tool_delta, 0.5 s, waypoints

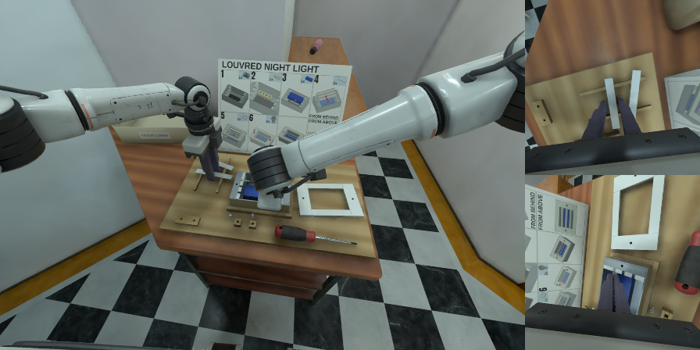R 32 437 359, 8 82 57, -12 57 -81, 2. L -155 471 432, 0 100 0, 25 0 97, 29. Base. Head 4 48. Camera 1299, 0 74 67, 100 0 0

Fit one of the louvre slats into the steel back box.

R500500500500501501512 L500500500500500500484 B500500500
